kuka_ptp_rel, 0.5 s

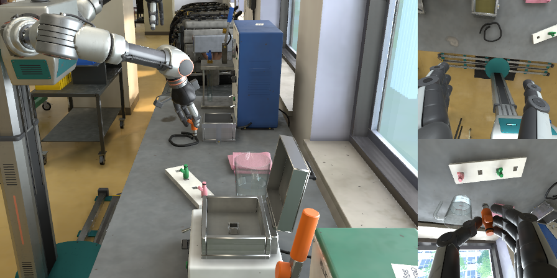R joints 106 58 -121 94 -78 49 95, 602 -304 267, 29 26 -92, -45 89 10, 17, tips 0 -17 144, 23 15 145, 0 17 147, -23 15 146. L joints 125 47 -100 106 -63 99 -31, 435 214 515, 0 0 -100, 0 -100 0, 126, tips 0 76 145, 23 -74 147, 0 -74 147, -23 -74 147. Torso joints 812. Base. Camera 635 -1645 735, 1 93 -37, 100 -1 0

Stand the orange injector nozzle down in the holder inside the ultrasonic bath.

R: PTP_REL {A1 -0.16, A2 0.11, A3 0.03, A4 -0.21, A5 0.20, A6 -0.05, A7 -0.40}
R: GRIP(1.7)
L: PTP_REL {A1 -0.03, A2 -0.35, A3 -0.02, A4 -0.18, A5 0.03, A6 -0.03, A7 0.12}
SET_base({forward -0.3, left -41.5, turn_left 3.82})
